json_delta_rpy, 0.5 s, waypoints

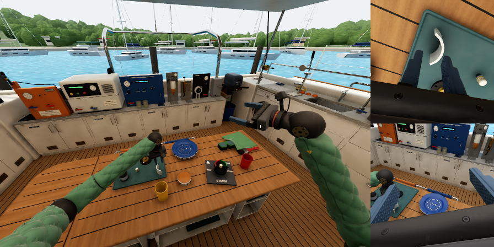R 630 -239 568, 76 63 -16, 65 -72 25, 110. L 736 184 119, 0 -1 -100, -43 90 -1, 30. Camera 152 -1 811, 84 0 -54, 0 -100 0

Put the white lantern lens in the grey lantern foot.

{"right": {"position": {"x": 0.1, "y": -0.9, "z": -0.2}, "rotation": {"roll": 0.0, "pitch": -0.1, "yaw": 0.0}}, "left": {"position": {"x": -0.8, "y": 24.8, "z": -24.7}, "rotation": {"roll": 0.2, "pitch": 0.2, "yaw": 3.9}}}
